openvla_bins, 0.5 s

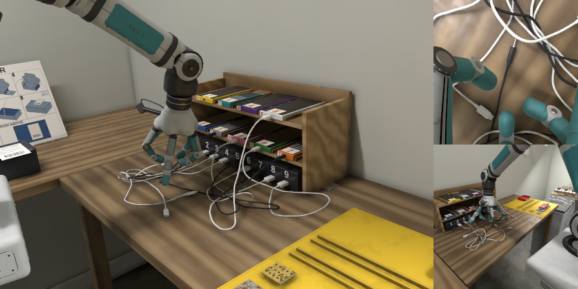R -111 43 1051, -15 89 43, 95 1 30, 37, tips 0 -27 133, 111 -36 131, 16 22 132, -14 22 132, -109 -35 133. Base. Camera 459, -7 -94 -34

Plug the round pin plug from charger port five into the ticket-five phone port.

122 121 133 142 89 100 70 128 127 127 128 128 128 128 128 128 128 128 128 129 128 129 128 128 128
